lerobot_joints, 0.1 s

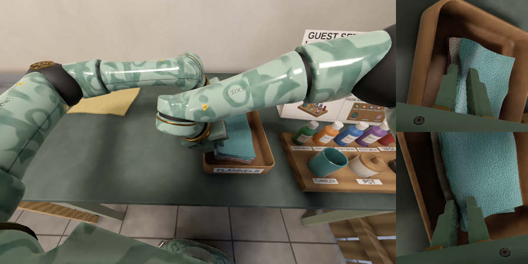R joints 119 -9 -110 99 -131 115 -129, 444 22 879, 36 -38 -85, 19 -86 47, 13. L joints 97 33 -89 98 87 -68 107, 615 59 879, 42 -36 -83, 19 -86 47, 13. Torso joints 217. Base. Head 14 52. Camera 194 19 1243, 60 15 -78, 25 -97 0
{"right_j1.pos": 119.5, "right_j2.pos": -9.3, "right_j3.pos": -109.8, "right_j4.pos": 99.0, "right_j5.pos": -130.6, "right_j6.pos": 115.3, "right_j7.pos": -128.9, "right_grip.pos": 12, "left_j1.pos": 97.1, "left_j2.pos": 32.5, "left_j3.pos": -88.7, "left_j4.pos": 98.3, "left_j5.pos": 86.6, "left_j6.pos": -68.4, "left_j7.pos": 106.7, "left_grip.pos": 12, "t1.pos": 217.2, "forward.pos": 0.0, "left.pos": 0.0, "turn_left.pos": 0.0, "pan.pos": 14.3, "tilt.pos": 51.6}

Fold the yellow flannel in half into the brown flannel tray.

{"right_j1.pos": 119.7, "right_j2.pos": -9.4, "right_j3.pos": -109.3, "right_j4.pos": 98.7, "right_j5.pos": -130.7, "right_j6.pos": 116.0, "right_j7.pos": -129.5, "right_grip.pos": 14, "left_j1.pos": 97.5, "left_j2.pos": 32.9, "left_j3.pos": -88.6, "left_j4.pos": 98.7, "left_j5.pos": 87.2, "left_j6.pos": -68.7, "left_j7.pos": 106.6, "left_grip.pos": 18, "t1.pos": 216.0, "forward.pos": 0.0, "left.pos": -0.1, "turn_left.pos": 0.0, "pan.pos": 14.3, "tilt.pos": 51.6}
